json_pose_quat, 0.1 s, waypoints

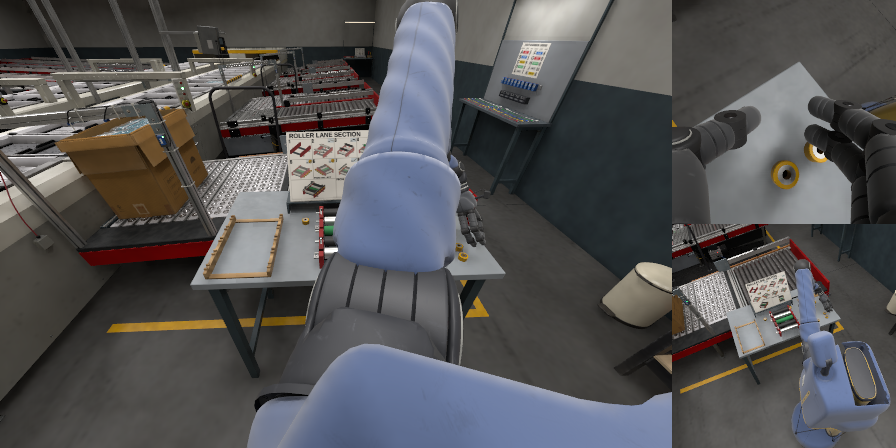R -234 -901 72, -52 40 -76, 39 90 21, 43, tips 0 -34 176, 15 32 178, -15 32 178. Base. Head -74 37. Camera 75 -96 654, 22 -77 -60, -96 -28 0
{"arm": {"position": [-0.234, -0.901, 0.072], "rotation": [0.308, -0.157, -0.924, -0.166], "gripper": 0.043, "thumb": [0.000, -0.034, 0.176], "index": [0.015, 0.032, 0.178], "middle": [-0.015, 0.032, 0.178]}, "base": [0.000, 0.000, 0.000], "head": [-1.288, 0.640]}

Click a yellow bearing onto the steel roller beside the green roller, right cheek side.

{"arm": {"position": [-0.193, -0.860, 0.074], "rotation": [0.288, -0.177, -0.927, -0.163]}, "base": [0.000, 0.000, 0.001], "head": [-1.275, 0.642]}
